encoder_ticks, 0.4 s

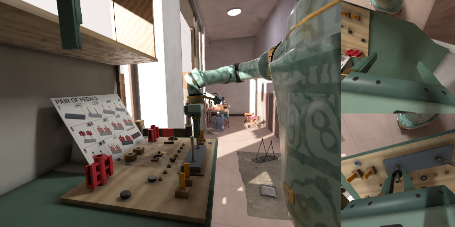R joints 100 76 -97 132 116 -102 90, 372 -314 899, 0 0 -100, 3 100 0, 23. L joints 137 51 -99 101 164 -131 99, 460 268 1141, 0 0 -100, 0 100 0, 110. Torso joints 265. Base. Camera 299 397 1078, 24 -96 -13, -97 -24 -5
3189,2910,939,3554,3368,891,3077,23,3604,2631,916,3197,3909,557,3173,110,265,0,0,2048

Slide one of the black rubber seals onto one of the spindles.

3110,2900,917,3539,3252,973,3048,21,3604,2631,916,3198,3909,557,3173,110,265,0,0,2048
